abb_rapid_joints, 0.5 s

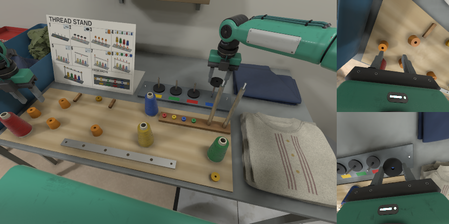R joints 100 14 -106 69 105 -80 51, 697 -30 112, -1 0 -100, 3 -100 -1, 52. L joints 119 99 -114 104 -94 95 -151, 409 643 97, 0 0 -100, 38 -93 0, 54. Torso joints 549. Base. Head 15 50. Camera 129 40 537, 62 15 -77, 25 -97 1
T_ROB_R: MoveAbsJ [100.1,14.0,-105.7,69.3,104.8,-80.5,50.9], vmax, fine, tool0;
T_ROB_R: g_MoveTo 52.4;
T_ROB_L: MoveAbsJ [118.9,98.7,-114.1,104.5,-93.8,95.2,-151.5], vmax, fine, tool0;
T_ROB_L: g_MoveTo 53.7;
Set_torso [548.5];
Set_base [0.0,0.0,0.0];
Set_head [14.8,49.7];

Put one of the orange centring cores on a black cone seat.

T_ROB_R: MoveAbsJ [99.8,14.1,-105.8,69.2,104.6,-80.3,50.8], vmax, fine, tool0;
T_ROB_R: g_MoveTo 44.4;
T_ROB_L: MoveAbsJ [116.6,101.3,-113.4,101.4,-95.5,93.6,-155.9], vmax, fine, tool0;
Set_base [-0.1,0.0,0.0];
Set_head [14.6,49.6];
